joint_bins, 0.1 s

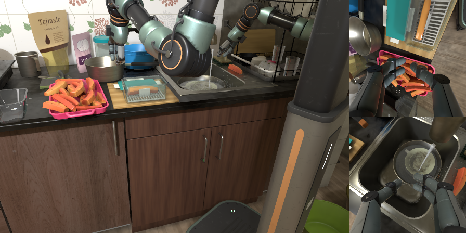R joints -20 19 125 17 -71 93, 433 -274 957, 53 8 -84, 15 -99 0, 22, tips 0 -20 145, 12 19 146, -12 19 147. L joints 2 14 116 19 -92 -8, 504 259 997, 40 -12 -91, -87 25 -42, 9, tips 0 13 145, 12 -13 147, -12 -13 147. Torso joints 853. Base. Camera -292 738 1238, 64 -62 -46, -69 -72 3

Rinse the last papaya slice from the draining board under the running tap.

128 128 128 128 128 128 45 128 128 128 128 128 128 128 128 128 128 128 128 128 128 128 18 128 128 128 128 128 128 128 128 128 128 132 124 122
